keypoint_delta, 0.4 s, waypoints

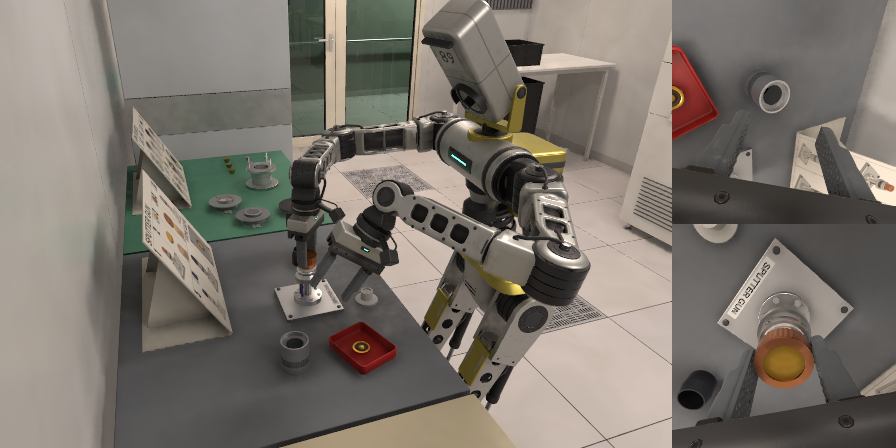R -66 612 1054, 0 100 0, -33 0 -94, 47. L -6 540 816, -53 84 -10, -83 -54 -12, 60. Base. Camera 740, 0 45 90, 100 0 0

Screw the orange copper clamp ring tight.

R500500501531501455467499544 L500500500 B500500500
